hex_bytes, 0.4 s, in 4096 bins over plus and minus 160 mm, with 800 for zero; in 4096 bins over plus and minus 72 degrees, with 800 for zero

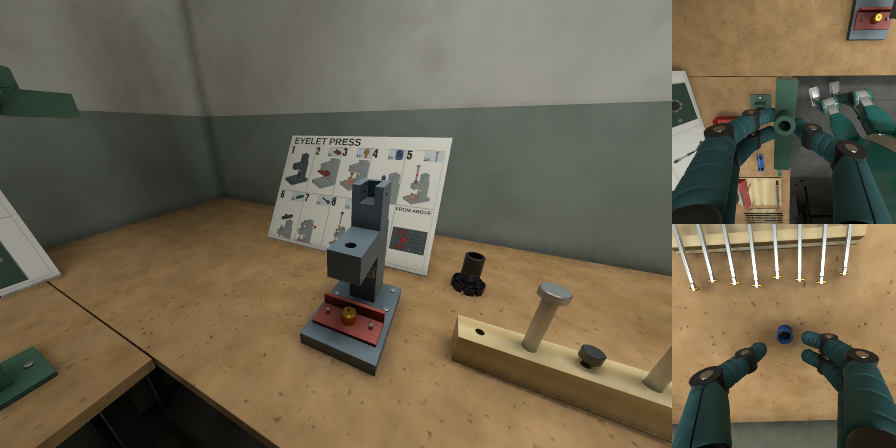R 576 218 197, 0 100 -1, -90 0 43, 38, tips 0 -28 146, 12 27 146, -12 27 147. L -279 -30 201, -1 100 -1, 87 1 -49, 14, tips 0 16 145, 12 -15 146, -12 -15 146. Base. Head 11 23. Camera 283, 0 39 92, 100 0 0

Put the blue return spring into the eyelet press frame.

7FF801854800800800B38800800800800800800800800800800800800800800800FFF800800800800800800800800800800800800800800
